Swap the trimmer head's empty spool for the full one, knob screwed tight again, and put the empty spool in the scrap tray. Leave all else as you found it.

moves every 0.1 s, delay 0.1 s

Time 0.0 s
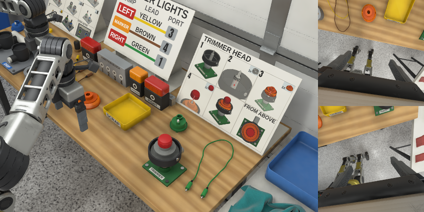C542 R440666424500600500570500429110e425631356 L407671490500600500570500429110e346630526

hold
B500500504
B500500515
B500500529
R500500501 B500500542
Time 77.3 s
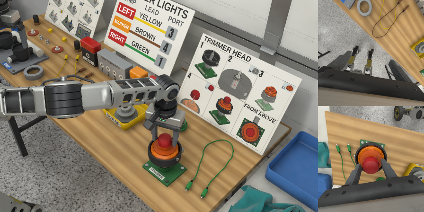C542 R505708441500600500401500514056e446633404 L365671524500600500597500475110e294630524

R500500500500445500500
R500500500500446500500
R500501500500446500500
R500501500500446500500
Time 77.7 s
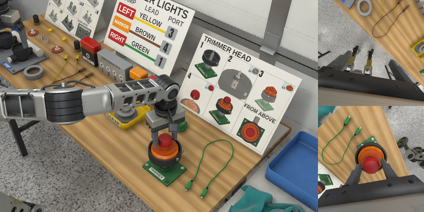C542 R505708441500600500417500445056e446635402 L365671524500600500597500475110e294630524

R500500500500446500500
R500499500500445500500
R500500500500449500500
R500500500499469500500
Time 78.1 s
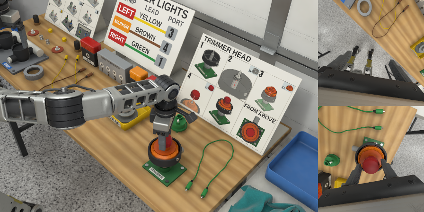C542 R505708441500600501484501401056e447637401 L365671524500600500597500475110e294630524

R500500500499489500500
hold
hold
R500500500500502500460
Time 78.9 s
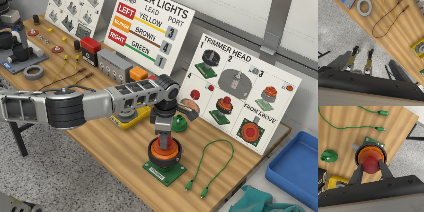C542 R505708441500600500478500403045e447637401 L365671524500600500597500475110e294630524

R500500500500554500490e500498501
R500500500500555500500
R500500500500555500500
R500500500500555500500
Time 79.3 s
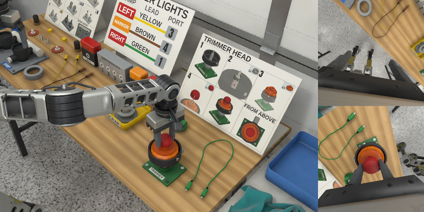C542 R505708441500600500414500450045e447636402 L365671524500600500597500475110e294630524

R500500500500554500500
R500500500500554500500
R500500500500555500500
R500500500500555500500
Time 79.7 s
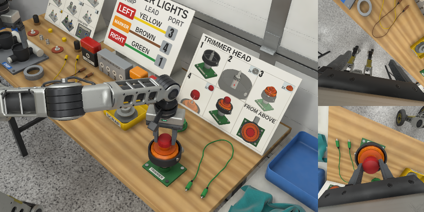C542 R505708441500600500408500540045e446632405 L365671524500600500597500475110e294630524

R500500500500554500500
R500500500500554500500
R500500500500555500500
R500500500500555500500
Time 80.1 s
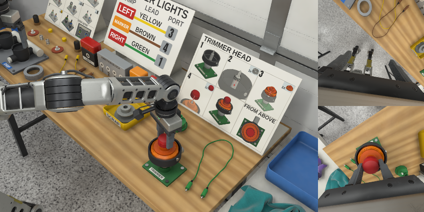C542 R505708441500600500468500595045e446629407 L365671524500600500597500475110e294630524

R499500500500554500500
R499500500499554500500
R499500500499554500500
R500500500500554500500
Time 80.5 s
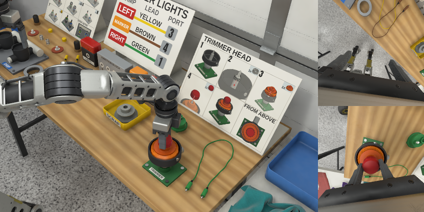C542 R505708441500600500539500592045e445625410 L365671524500600500597500475110e294630524

R500500500500555500500
R500500500500555501500
R500500500500554501500
R500500500500554501500e499494512
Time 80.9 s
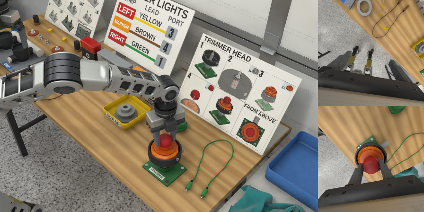C542 R505708441500600500594500534045e445622416 L365671524500600500597500475110e294630524

R500500500500555501500
R500500500500555501500
R500500500500550501500
R500500500500531501500
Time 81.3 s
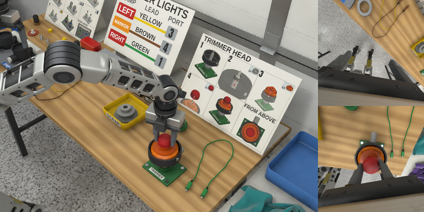C542 R505708441500600500589500454045e444618422 L365671524500600500597500475110e294630524

R500500500500511501500
hold
hold
R500500500500499501514
R500500500500494501511
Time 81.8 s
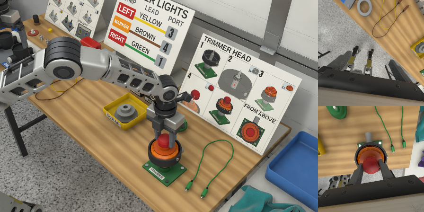C542 R505708441500600500578500438045e444618425 L365671524500600500597500475110e294630524

R500500500500476501500
R499501500500457500500
R499500500500448500500
R500500500500446500500
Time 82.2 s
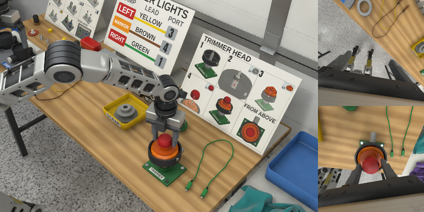C542 R505708441500600500595500469056e444619422 L365671524500600500597500475110e294630524

R500500500500446500500
R500500500500446500500
R500500500500445500500
R500500500500445500500
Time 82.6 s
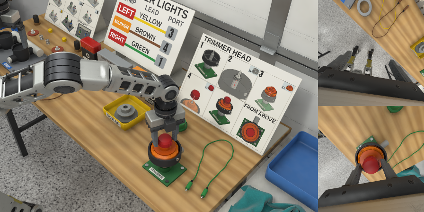C542 R505708441500600500581500558056e445623414 L365671524500600500597500475110e294630524

R500501500500446500500
R500500500500446500500
R500500500500445500500
R500500500500445500500
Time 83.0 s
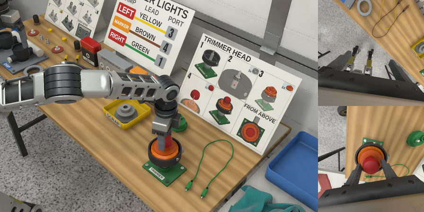C542 R505708441500600500512500599056e446627409 L365671524500600500597500475110e294630524

R500500500500446500500
R500500500500446500500
R500500500500445500500
R500500500500445500500
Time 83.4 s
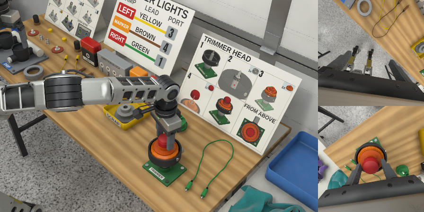C542 R505708441500600500443500582056e446630406 L365671524500600500597500475110e294630524

R500501500500446500500
R500501500500446500500
R500500500500445500500
R500500500500445500500
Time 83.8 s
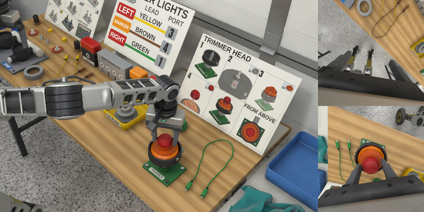C542 R505708441500600500401500512056e446633404 L365671524500600500597500475110e294630524

R500500500500445500500
R500500500500446500500
R500500500500446500500
R500500500500445500500
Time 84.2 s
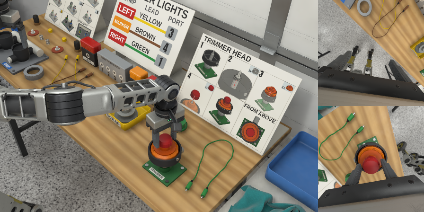C542 R505708441500600500424500435056e447635402 L365671524500600500597500475110e294630524

R500500500500445500500
R500500500500449500500e501508497
R500500500500469500500
R500500500500489500500
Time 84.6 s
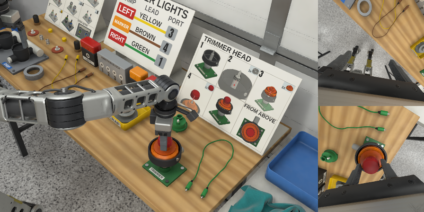C542 R505708441500600500496500400056e447638401 L365671524500600500597500475110e294630524

hold
hold
R500500500500502500460
R500500500500506500460
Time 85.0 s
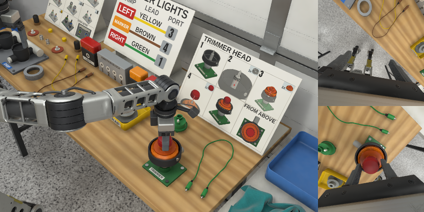C542 R505708441500600500505500400056e447638401 L365671524500600500597500475110e294630524

R500500500500524500460
R500500500500543500490
R500500500500552500490
R500500500500554501490
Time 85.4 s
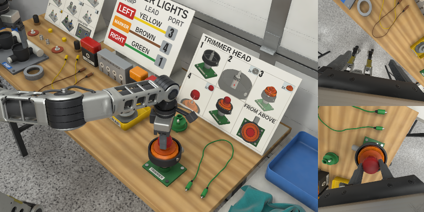C542 R505708441500600500470500405044e447637401 L365671524500600500597500475110e294630524

R500500500500554501500
R500500500500555500500
R500500500500555500500
R500500500500555501500
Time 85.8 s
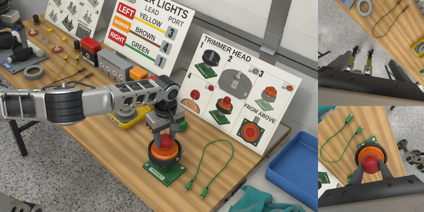C542 R505708441500600500406500467044e446634403 L365671524500600500597500475110e294630524

R500500500500555500500e500497502
R500500500500554500500
R500500500500554500500
R500500500500555500500
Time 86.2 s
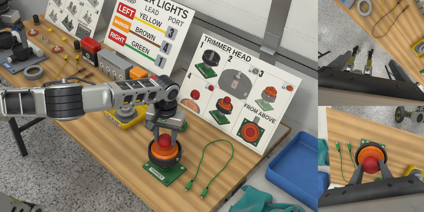C542 R505708441500600500408500538044e446633404 L365671524500600500597500475110e294630524

R500500500500555500500
R499500500500555500500
R499500500500555500500
R499500500500555500500
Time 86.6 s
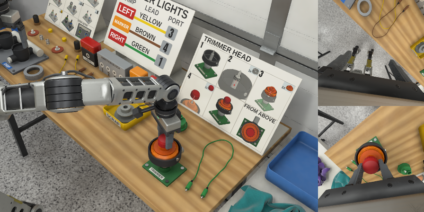C542 R505708441500600500466500594044e446629407 L365671524500600500597500475110e294630524

R499500500500554500500
R499500500500554500500
R499500500500555500500
R499500500500555500500
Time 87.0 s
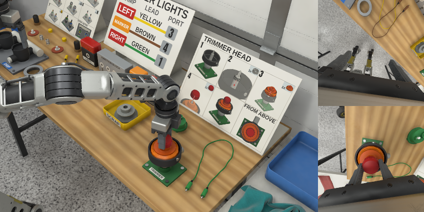C542 R505708441500600500547500588044e446626411 L365671524500600500597500475110e294630524

R500500500500555500500
R500500500500555500500
R500500500500554500500
R500500500500554500500
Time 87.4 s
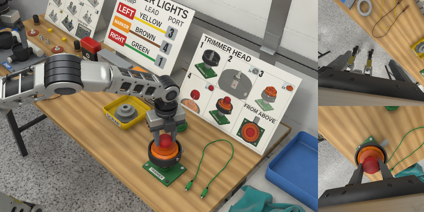C542 R505708441500600500597500524044e445622416 L365671524500600500597500475110e294630524

R500500500500555500500
R500500500500551500500
R500500500500531500500
R500500500500511500500
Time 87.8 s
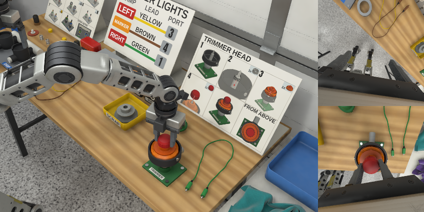C542 R505708441500600500584500446044e444619423 L365671524500600500597500475110e294630524

hold
hold
R500500500500499500515
R500500500500494500512
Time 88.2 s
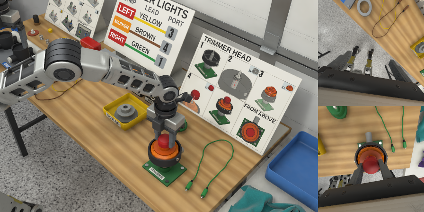C542 R505708441500600500579500438044e444618424 L365671524500600500597500475110e294630524

R500500500500474500500
R500500500500454500500
R500500500500445500500
R500500500500443500500
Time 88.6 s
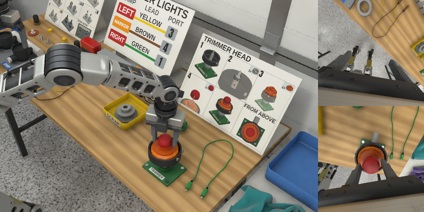C542 R505708441500600500598500482056e444619421 L365671524500600500597500475110e294630524

R500500500500442500500
R500500500500442500500
R500500500500442500500
R500500500500442500500
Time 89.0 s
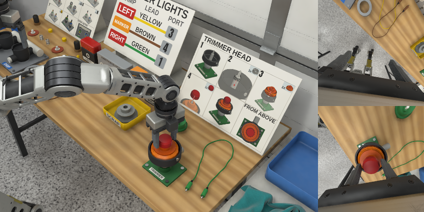C542 R505708441500600500576500565056e445623414 L365671524500600500597500475110e294630524

R500500500500442499500
R500500500500442500500
R500500500500442500500
R500500500500443500500
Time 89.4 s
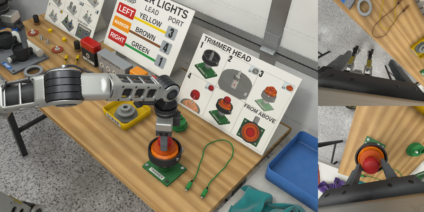C542 R505708441500600500498500600056e446627409 L365671524500600500597500475110e294630524

R500501500500443500500
R500500500500442500500
R500500500500442500500
R500501500500442500500
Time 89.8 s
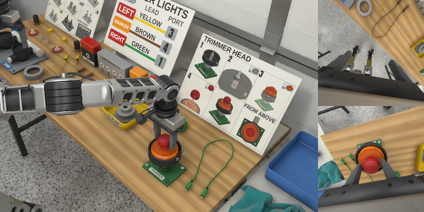C542 R505708441500600500422500562056e446631406 L365671524500600500597500475110e294630524

R500500500500442501500
R500500500500446500500
R500500500500466500500
R500500500500488500500
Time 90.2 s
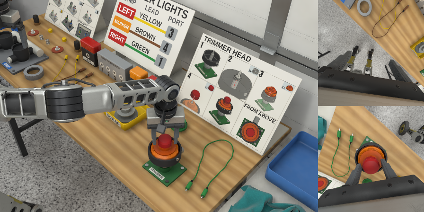C542 R505708441500600500401500483056e446634403 L365671524500600500597500475110e294630524

hold
hold
R500500500500502500460
R500500500500506500460
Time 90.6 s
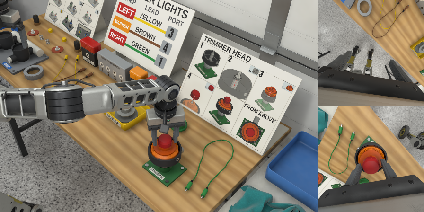C542 R505708441500600500402500481056e446634403 L365671524500600500597500475110e294630524

R500500500500522500460
R500500500500540500490e500499501
R500500500500549500490
R500500500500551500490
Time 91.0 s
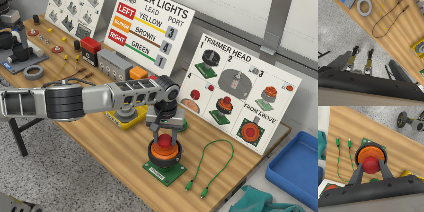C542 R505708441500600500403500524045e446634404 L365671524500600500597500475110e294630524

R500500500500551500500
R500500500500551500500
R500500500500551500500
R500500500500552500500
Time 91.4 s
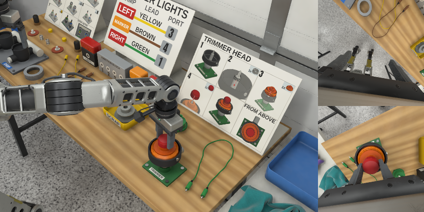C542 R505708441500600500448500585045e446631406 L365671524500600500597500475110e294630524

R500500500500552500500
R500500500500551500500
R500500500500551500500
R500500500500551500500
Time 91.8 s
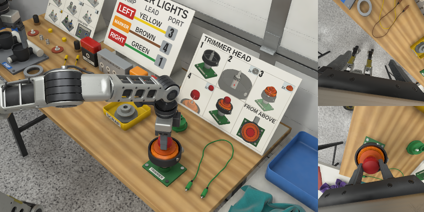C542 R505708441500600500533500595045e446627410 L365671524500600500597500475110e294630524

R500500500500551500500
R500500500500552500500
R500500500500552500500
R500500500500550500500
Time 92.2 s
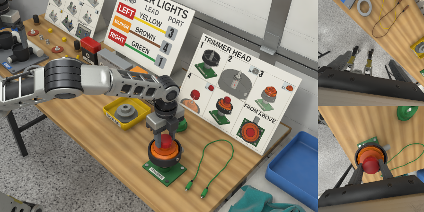C542 R505708441500600500585500552045e445624413 L365671524500600500597500475110e294630524

R500500500500541500500
R500500500500532500500
R500500500500529500500
R500500500500528500500
